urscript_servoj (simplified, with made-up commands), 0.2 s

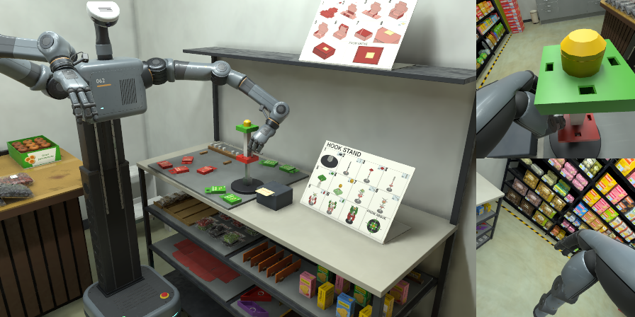R joints 1 122 16 124 100 -56 46, 523 -303 521, 0 0 -100, 100 0 0, 96, tips 17 -13 122, 29 106 123, 6 107 125, -18 107 121. L joints 64 74 -106 48 -27 86 84, 473 452 210, -45 0 -89, -26 96 13, 2, tips 17 -32 123, 24 -57 125, 6 -45 64, -14 -43 57. Torso joints 859. Base. Camera 1685 -734 806, -69 63 -35, 67 74 -1
right: servoj([0.0116, 2.1292, 0.2814, 2.1662, 1.7391, -0.9848, 0.8039])
right: rq_move(0)
right: set_thumb([0.017, -0.013, 0.122])
right: set_index([0.029, 0.106, 0.123])
right: set_middle([0.006, 0.107, 0.125])
right: set_ring([-0.018, 0.107, 0.121])
left: servoj([1.1106, 1.2851, -1.8466, 0.8388, -0.4750, 1.4948, 1.4587])
left: rq_move(249)
left: set_thumb([0.017, -0.032, 0.123])
left: set_index([0.024, -0.057, 0.125])
left: set_middle([0.006, -0.045, 0.064])
left: set_ring([-0.014, -0.043, 0.057])
set_torso([0.859])
set_base([0.000, 0.000, 0.0000])

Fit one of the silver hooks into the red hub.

right: servoj([0.0124, 2.1284, 0.2808, 2.1667, 1.7381, -0.9852, 0.8043])
left: servoj([1.1050, 1.2797, -1.8460, 0.8340, -0.4723, 1.4932, 1.4569])
left: rq_move(255)
left: set_thumb([0.019, -0.039, 0.121])
left: set_index([0.023, -0.050, 0.123])
set_base([0.000, 0.000, -0.0001])
